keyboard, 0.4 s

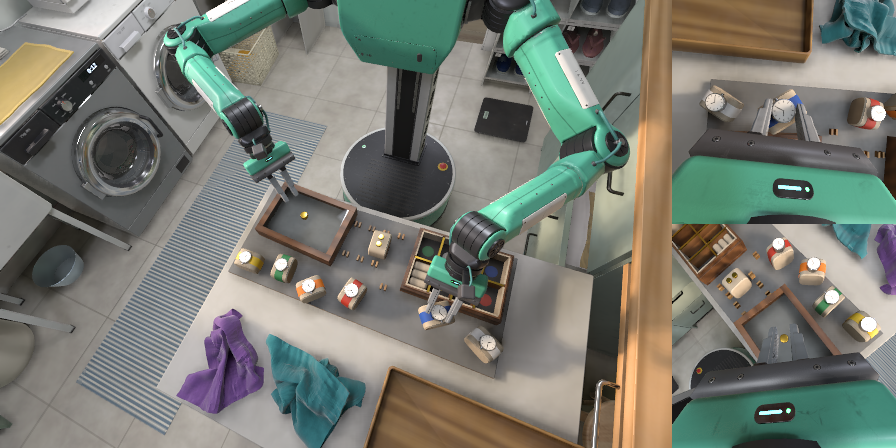R -199 687 429, 35 80 -50, -82 0 -58, 18. L 142 746 139, -26 82 -50, -88 0 47, 34. Camera 884, -10 89 44, 99 12 0

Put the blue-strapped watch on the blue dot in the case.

L> d46 r5 w33 q15 x6
